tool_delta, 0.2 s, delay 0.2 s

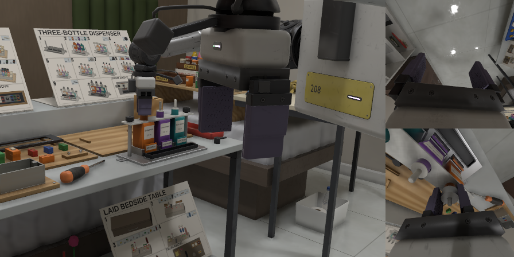R -138 257 1317, 0 100 0, 22 0 -98, 33. L 50 106 444, 0 100 0, -38 0 93, 94. Base. Camera 400, 1 23 97, 100 -4 0

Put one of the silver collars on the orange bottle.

R500500504500500559467 L500500500 B500500500
